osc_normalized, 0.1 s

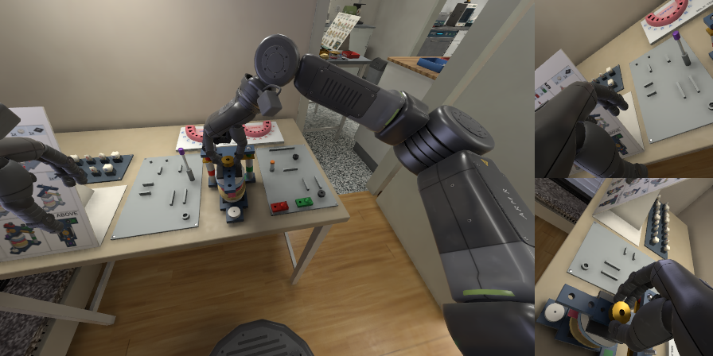R 501 0 971, -1 -1 -100, 15 99 -1, 22, tips 15 28 124, 24 64 125, 6 66 125, -10 41 65, -21 39 58. L 394 248 1013, 1 0 -100, -99 -17 -1, 74, tips 15 -2 124, 24 -91 126, 7 -92 125, -10 -40 66, -21 -39 59. Base. Camera 173 -16 1246, 67 -16 -73, -20 -98 4

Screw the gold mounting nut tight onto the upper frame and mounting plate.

[-0.002, 0.001, -0.003, -0.007, 0.006, -0.291, 0.86, 0.000, 0.000, 0.000, -0.003, -0.007, 0.001, 0.000, -0.009, -0.003, 0.000, 0.000, -0.010, 0.000, 0.000, 0.000, 0.000, 0.000, 0.000, 0.000, 0.000, 0.000, -0.56, 0.000, 0.000, 0.000, 0.000, 0.000, 0.000, 0.000, 0.000, 0.000, 0.000, 0.000, 0.000, 0.000, 0.000, 0.000, 0.000, 0.000, 0.000]
